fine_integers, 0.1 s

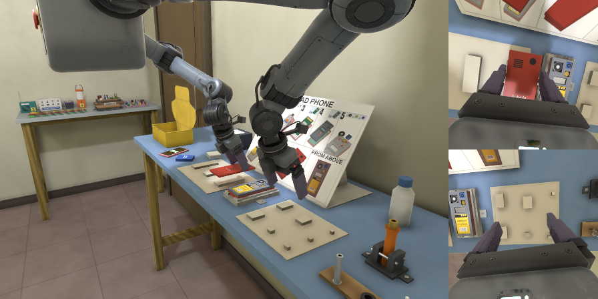R 401 -209 1051, 39 4 -92, 10 -99 0, 94. L 453 102 1009, 42 0 -91, -1 -100 0, 69. Base. Camera -99 -757 1382, 47 83 -30, 86 -50 -2
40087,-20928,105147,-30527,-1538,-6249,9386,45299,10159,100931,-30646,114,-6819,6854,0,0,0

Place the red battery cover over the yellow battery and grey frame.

40094,-20938,105168,-30520,-1541,-6252,9386,45187,6223,100816,-30711,234,-6904,6305,7,2,-3
